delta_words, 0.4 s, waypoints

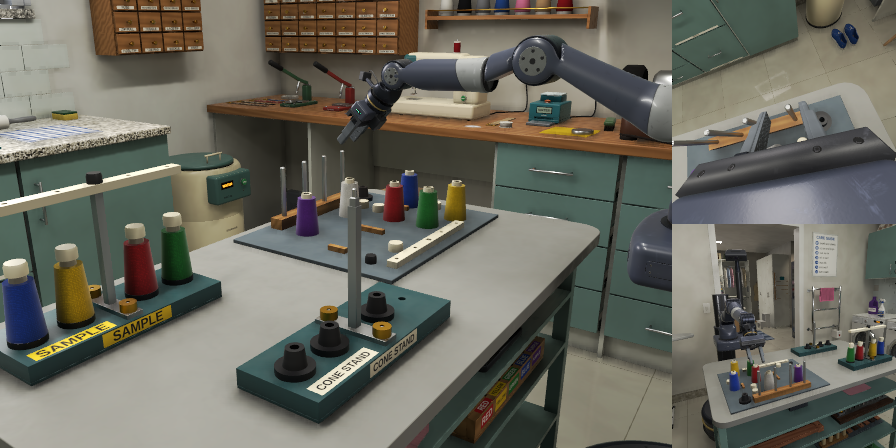R 30 282 1611, -53 73 42, 62 0 79, 43. Base. Camera 1274, 0 31 95, 100 1 0

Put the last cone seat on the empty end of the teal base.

R right 0 tipaway 0 B500433500
